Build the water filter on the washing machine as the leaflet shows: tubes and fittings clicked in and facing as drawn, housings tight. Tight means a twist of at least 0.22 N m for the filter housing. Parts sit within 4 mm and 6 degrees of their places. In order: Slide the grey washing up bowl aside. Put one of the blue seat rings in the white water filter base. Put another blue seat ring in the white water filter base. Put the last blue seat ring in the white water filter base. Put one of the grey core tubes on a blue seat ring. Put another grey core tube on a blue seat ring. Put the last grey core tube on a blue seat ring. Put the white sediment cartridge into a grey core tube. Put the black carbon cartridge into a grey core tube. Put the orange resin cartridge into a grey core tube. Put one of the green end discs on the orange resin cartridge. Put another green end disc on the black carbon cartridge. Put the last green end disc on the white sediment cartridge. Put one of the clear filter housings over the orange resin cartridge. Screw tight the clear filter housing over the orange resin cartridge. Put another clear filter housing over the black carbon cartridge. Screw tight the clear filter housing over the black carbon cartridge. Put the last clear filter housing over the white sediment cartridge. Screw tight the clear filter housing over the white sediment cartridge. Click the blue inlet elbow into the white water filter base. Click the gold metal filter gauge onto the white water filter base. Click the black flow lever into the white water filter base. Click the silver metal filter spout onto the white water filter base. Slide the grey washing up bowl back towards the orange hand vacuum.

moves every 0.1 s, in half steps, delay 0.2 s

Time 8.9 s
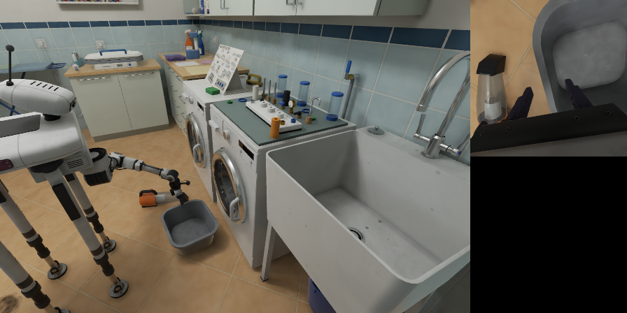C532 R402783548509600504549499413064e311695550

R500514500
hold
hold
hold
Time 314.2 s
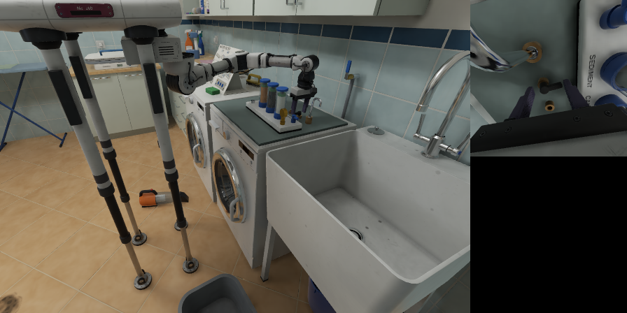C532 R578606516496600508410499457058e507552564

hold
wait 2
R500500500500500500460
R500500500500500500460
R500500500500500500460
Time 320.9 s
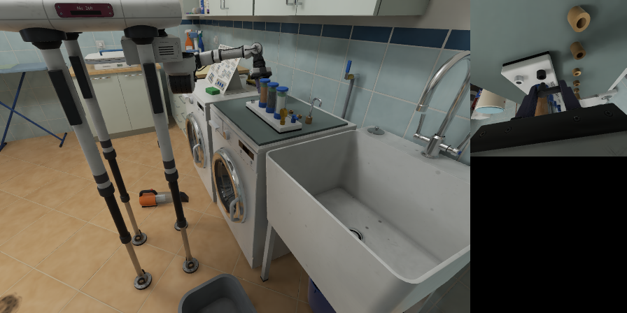C532 R541592561518583448595500531043e441556593

R503506492
R501508492
R500510494
R501510498
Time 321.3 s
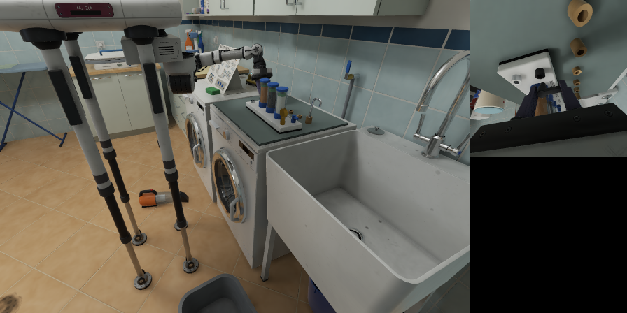C532 R541593559518583447595499531043e441557593

R500510500
R500510500e500500500
R500510500e500500500
R500512500e500502500
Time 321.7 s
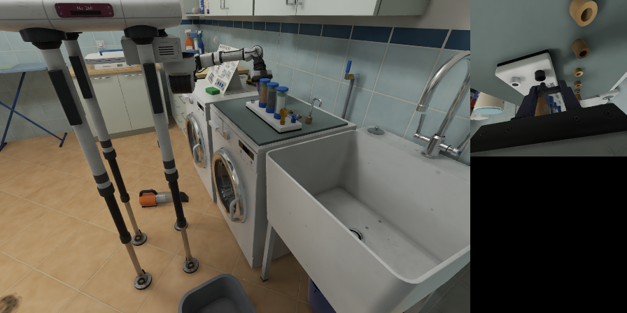C532 R541596558518583447595499531043e441558594

R500516500
R500520500
R500524500
R502502501502500501500
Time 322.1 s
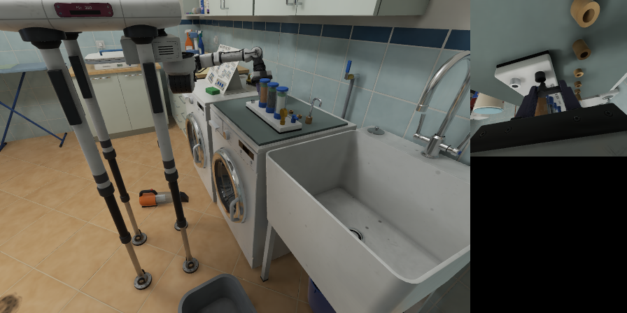C532 R541596558519582446595499532043e440559594

hold
hold
hold
hold
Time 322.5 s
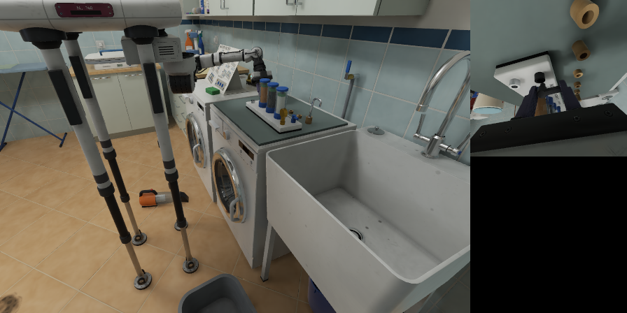C532 R542596558519582447595499532043e441559594

hold
R498498499502500501500
R498496499
hold
R500498500
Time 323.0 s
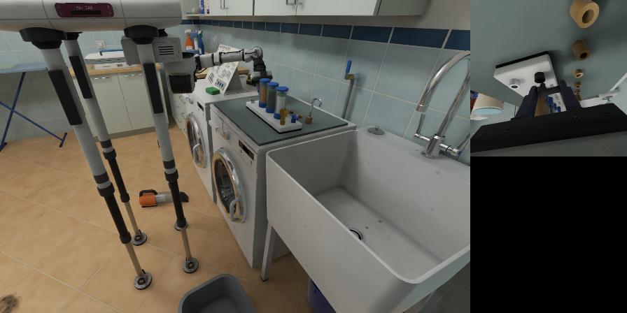C532 R542596558519583447595499532043e440558594

hold
hold
R500492500
R499486502
R497482514
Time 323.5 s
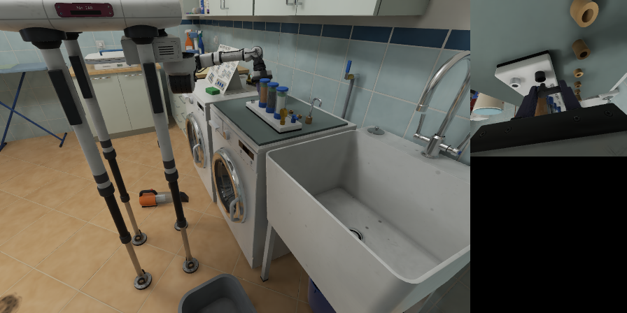C532 R541595558519583448595499532043e440558593

R493484525
R493490519
hold
hold
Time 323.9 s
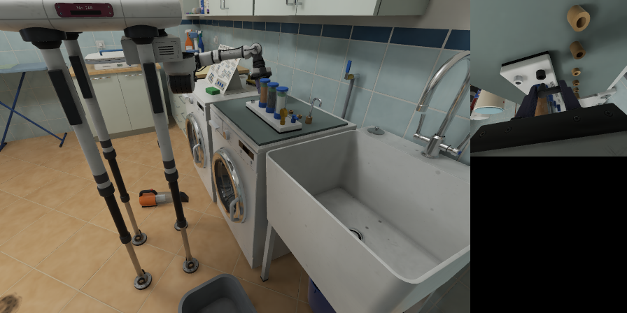C532 R540592562519583447595499532043e440557593

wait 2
R501502498
R502504494
R503504491
R504504489
